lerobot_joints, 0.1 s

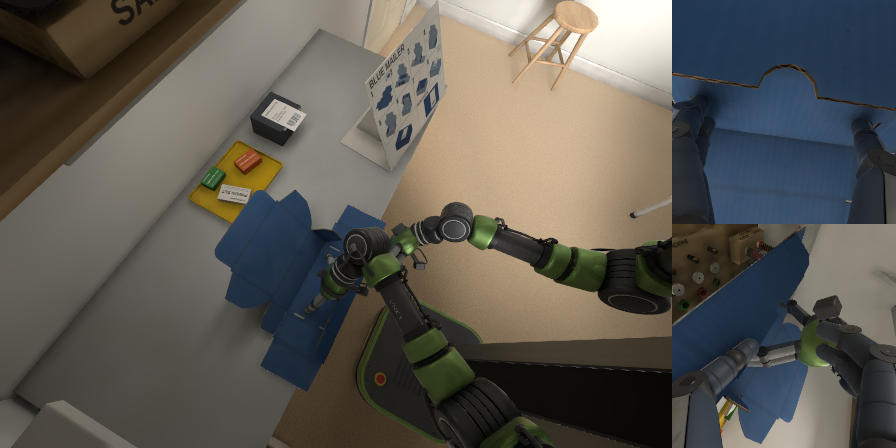R joints 0 -23 105 31 -48 -90, 428 -59 882, 48 85 -23, -32 41 85, 54, tips 0 -33 145, 12 38 146, -12 38 146. L joints -36 14 74 -40 -102 -47, 517 19 818, 30 0 -96, -8 100 -2, 126, tips 0 75 146, 12 -75 146, -12 -74 147. Torso joints 696. Base. Camera 470 178 1617, 10 -38 -92, -89 -45 9
{"right_j1.pos": -0.4, "right_j2.pos": -23.4, "right_j3.pos": 105.3, "right_j4.pos": 30.6, "right_j5.pos": -48.0, "right_j6.pos": -89.9, "right_grip.pos": 43, "right_thumb_x.pos": 0.0, "right_thumb_y.pos": -32.8, "right_thumb_z.pos": 145.3, "right_index_x.pos": 11.5, "right_index_y.pos": 38.0, "right_index_z.pos": 146.4, "right_middle_x.pos": -11.5, "right_middle_y.pos": 38.0, "right_middle_z.pos": 146.3, "left_j1.pos": -35.8, "left_j2.pos": 13.8, "left_j3.pos": 74.1, "left_j4.pos": -39.5, "left_j5.pos": -101.9, "left_j6.pos": -46.6, "left_grip.pos": 100, "left_thumb_x.pos": 0.0, "left_thumb_y.pos": 74.8, "left_thumb_z.pos": 145.7, "left_index_x.pos": 11.5, "left_index_y.pos": -74.9, "left_index_z.pos": 146.2, "left_middle_x.pos": -11.5, "left_middle_y.pos": -74.1, "left_middle_z.pos": 146.7, "t1.pos": 695.9, "forward.pos": 0.0, "left.pos": 0.0, "turn_left.pos": 0.0}

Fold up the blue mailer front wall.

{"right_j1.pos": -2.4, "right_j2.pos": -20.3, "right_j3.pos": 102.6, "right_j4.pos": 25.8, "right_j5.pos": -47.1, "right_j6.pos": -87.6, "right_grip.pos": 46, "right_thumb_x.pos": 0.0, "right_thumb_y.pos": -37.8, "right_thumb_z.pos": 145.3, "right_index_x.pos": 11.5, "right_index_y.pos": 38.3, "right_index_z.pos": 146.4, "right_middle_x.pos": -11.5, "right_middle_y.pos": 38.3, "right_middle_z.pos": 146.4, "left_j1.pos": -36.3, "left_j2.pos": 14.1, "left_j3.pos": 71.6, "left_j4.pos": -39.9, "left_j5.pos": -100.8, "left_j6.pos": -45.8, "left_grip.pos": 93, "left_thumb_x.pos": 0.0, "left_thumb_y.pos": 61.2, "left_thumb_z.pos": 150.4, "left_index_x.pos": 11.5, "left_index_y.pos": -61.0, "left_index_z.pos": 150.5, "left_middle_x.pos": -11.5, "left_middle_y.pos": -73.6, "left_middle_z.pos": 146.8, "t1.pos": 695.0, "forward.pos": -0.1, "left.pos": 0.0, "turn_left.pos": 0.0}
